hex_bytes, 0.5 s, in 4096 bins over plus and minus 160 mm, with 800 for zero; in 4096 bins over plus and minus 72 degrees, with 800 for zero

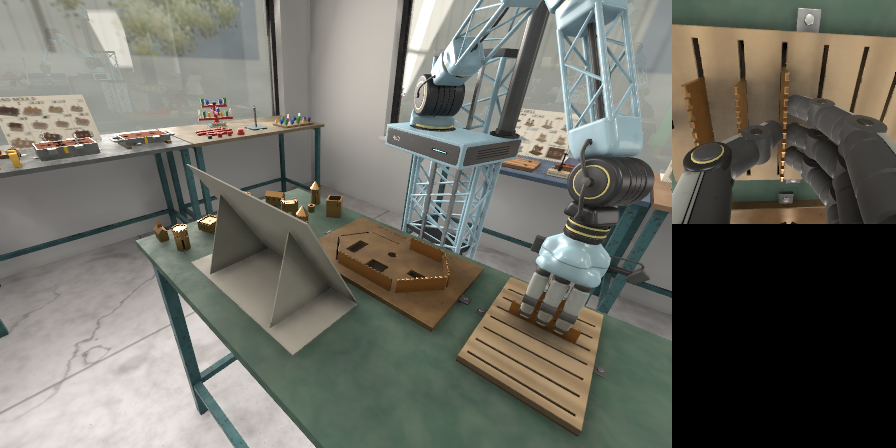R 438 432 455, -5 100 -5, -68 -7 -73, 0, tips 0 -12 176, 30 10 179, 0 11 178, -30 11 178. Base. Camera 483, 1 47 88, 100 -3 0

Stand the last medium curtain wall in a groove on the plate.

7E6815705800800800FFF80080D7FD8007EE8008007E38018007F17F7800800800
